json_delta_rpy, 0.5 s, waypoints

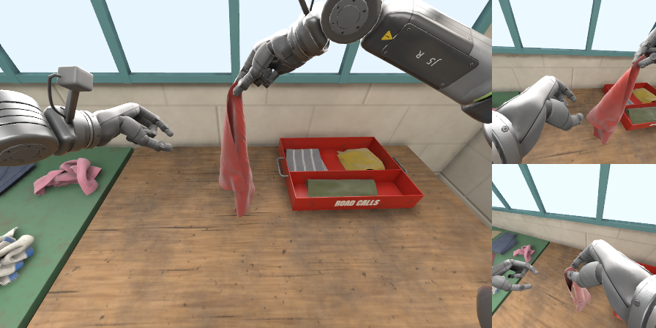R 502 -69 1220, -3 67 -74, 100 -3 -7, 0, tips 15 40 124, 16 54 125, 7 45 63, -10 43 56, -22 42 51. L 479 90 1128, 11 -68 -73, -99 -2 -13, 17, tips 15 -24 125, 15 -69 125, 6 -43 75, -10 -41 66, -22 -39 59. Base. Head -10 40. Camera 97 -14 1386, 72 -13 -68, -17 -99 1

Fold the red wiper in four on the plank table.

{"right": {"position": {"x": 0.3, "y": -0.7, "z": 0.7}, "rotation": {"roll": 0.0, "pitch": 0.1, "yaw": -11.8}, "thumb": {"thumb_x": 2.7, "thumb_y": 21.2, "thumb_z": -8.7}, "index": {"index_x": 3.9, "index_y": -20.5, "index_z": -9.1}, "middle": {"middle_x": 0.0, "middle_y": -0.1, "middle_z": 0.7}, "ring": {"ring_x": -0.2, "ring_y": 0.3, "ring_z": -0.3}, "little": {"little_x": 0.8, "little_y": -0.8, "little_z": 0.7}}, "left": {"position": {"x": -15.3, "y": -51.6, "z": 23.8}, "rotation": {"roll": -4.7, "pitch": 2.0, "yaw": 8.0}, "thumb": {"thumb_x": -0.1, "thumb_y": 0.0, "thumb_z": 0.0}, "index": {"index_x": 0.3, "index_y": -0.9, "index_z": 0.4}, "middle": {"middle_x": -0.2, "middle_y": -0.4, "middle_z": -0.4}, "ring": {"ring_x": 0.0, "ring_y": 0.0, "ring_z": 0.1}, "little": {"little_x": 0.1, "little_y": 0.0, "little_z": 0.1}}, "base": {"forward": 0.2, "left": 0.2, "turn_left": 0.0}}
